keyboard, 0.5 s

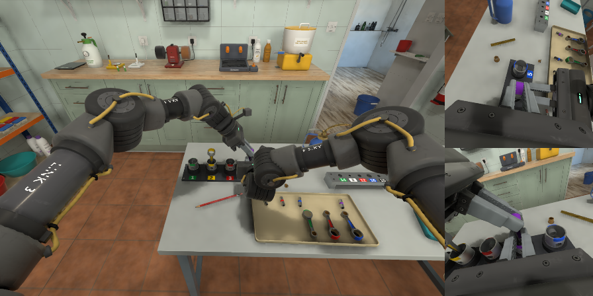R 105 473 536, 1 34 94, 100 0 -2, 11. L 106 439 546, 64 77 -1, -1 0 -100, 14. Base. Camera 1370, 0 61 79, 100 0 0

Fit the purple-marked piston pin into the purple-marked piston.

R> z15 L> r1 s1 x5
